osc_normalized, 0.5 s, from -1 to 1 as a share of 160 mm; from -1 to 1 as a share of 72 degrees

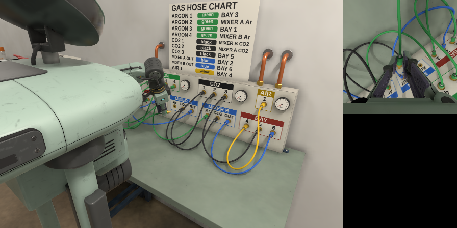R 659 147 137, 44 21 -87, 43 81 41, 15. Base. Camera -30 -421 519, 73 55 -41, 60 -80 -1

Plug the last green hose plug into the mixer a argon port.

[0.597, 0.286, -0.200, 0.062, -0.015, 0.311, 1.00, 0.000, 0.000, 0.000]
